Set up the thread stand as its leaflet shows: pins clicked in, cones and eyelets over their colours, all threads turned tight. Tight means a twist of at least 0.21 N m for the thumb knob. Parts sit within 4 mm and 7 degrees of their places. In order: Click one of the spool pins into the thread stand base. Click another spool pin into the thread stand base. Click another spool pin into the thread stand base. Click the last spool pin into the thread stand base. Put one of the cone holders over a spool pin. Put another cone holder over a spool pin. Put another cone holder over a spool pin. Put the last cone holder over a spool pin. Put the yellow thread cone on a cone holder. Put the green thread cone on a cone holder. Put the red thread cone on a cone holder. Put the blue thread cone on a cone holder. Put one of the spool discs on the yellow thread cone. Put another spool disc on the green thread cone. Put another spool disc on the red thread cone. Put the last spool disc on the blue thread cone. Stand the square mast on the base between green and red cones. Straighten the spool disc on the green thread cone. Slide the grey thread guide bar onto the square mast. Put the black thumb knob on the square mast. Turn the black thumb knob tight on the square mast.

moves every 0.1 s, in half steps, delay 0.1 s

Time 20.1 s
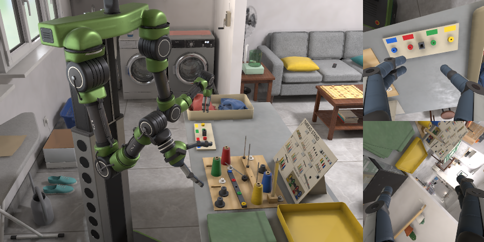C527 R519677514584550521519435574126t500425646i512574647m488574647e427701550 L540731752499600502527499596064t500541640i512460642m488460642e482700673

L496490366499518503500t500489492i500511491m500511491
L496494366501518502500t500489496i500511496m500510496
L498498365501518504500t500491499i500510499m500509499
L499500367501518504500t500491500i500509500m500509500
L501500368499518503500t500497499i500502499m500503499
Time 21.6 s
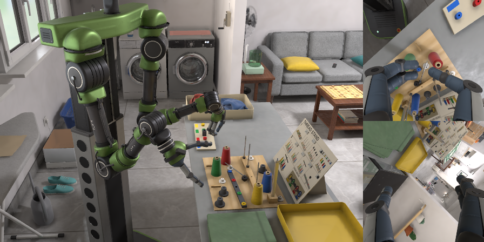C527 R519677514584549521519435574126t500425646i512574647m488574647e427701550 L547732667494600507564499577016t500517629i512483630m488483630e456701657

L599546430499518503500t500500501i500501500m500501500
L596560442499516503500t500498499i500502499m500502499
L590576448500514500500t500501501i500500501m500500501
L574592456500512500500t500501501
L560606465500510500500
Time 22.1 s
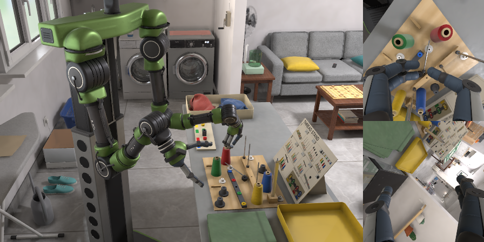C527 R519677514584550521519435574126t500425646i512574647m488574647e427701550 L568744652492599508573500568014t500516629i512484630m488485630e474702655

L542614475499508498500
L528614484
L514594491
L506568498499502498500
L500538500
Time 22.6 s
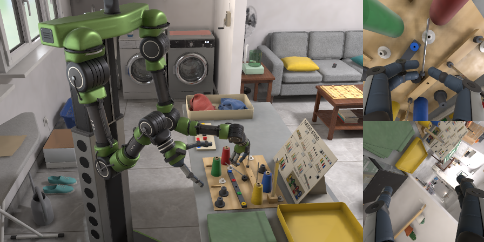C527 R519677514584550521519435574126t500425646i512574647m488574647e427701550 L576767647493599509576500565015t500517630i512484631m488484631e483701653

hold
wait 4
L498498501
hold
hold
L499514503
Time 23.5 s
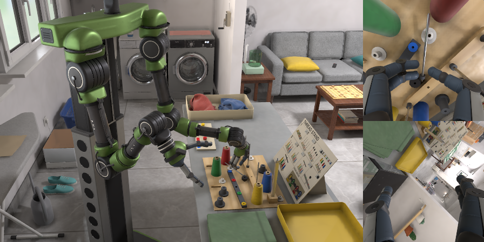C527 R519677514584550521519435574126t500425646i512574647m488574647e427701550 L576771647493599509576500565015t500517630i512484631m488484631e483701653

L499530504
L499544504
L499550503
L499542503
L498530501
